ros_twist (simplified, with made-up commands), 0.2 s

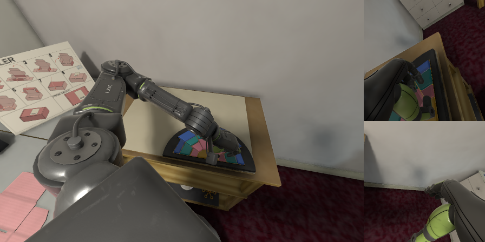R 520 -206 256, 0 0 -100, 100 0 0, 96, tips 15 -12 123, 21 106 124, 4 106 125, -13 107 122, -28 104 102. L 363 119 47, 0 -1 -100, -75 66 0, 15, tips 18 -26 107, 17 -68 108, 6 -44 66, -10 -42 59, -22 -41 52. Base. Head 44 49. Camera 78 55 537, 47 46 -75, 70 -72 0

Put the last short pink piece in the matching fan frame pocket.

right_twist: {linear: {x: 0.000, y: 0.000, z: 0.000}, angular: {x: 0.00, y: 0.00, z: 0.00}}
right_gripper: {position: 0.096}
right_thumb: {thumb_x: 0.000, thumb_y: 0.000, thumb_z: 0.000}
right_index: {index_x: 0.000, index_y: 0.000, index_z: 0.000}
right_middle: {middle_x: 0.000, middle_y: 0.000, middle_z: 0.000}
right_ring: {ring_x: 0.000, ring_y: 0.000, ring_z: 0.000}
right_little: {little_x: 0.000, little_y: 0.000, little_z: 0.000}
left_twist: {linear: {x: 0.001, y: 0.007, z: 0.067}, angular: {x: 0.00, y: 0.00, z: 0.00}}
left_gripper: {position: 0.026}
left_thumb: {thumb_x: -0.007, thumb_y: 0.048, thumb_z: 0.013}
left_index: {index_x: -0.009, index_y: -0.054, index_z: 0.017}
left_middle: {middle_x: 0.000, middle_y: 0.000, middle_z: 0.024}
left_ring: {ring_x: 0.000, ring_y: 0.008, ring_z: 0.011}
left_little: {little_x: -0.001, little_y: 0.003, little_z: 0.010}
cmd_vel: {linear: {x: 0.000, y: 0.000}, angular: {z: 0.00}}
head: {pan: 0.00, tilt: 0.00}
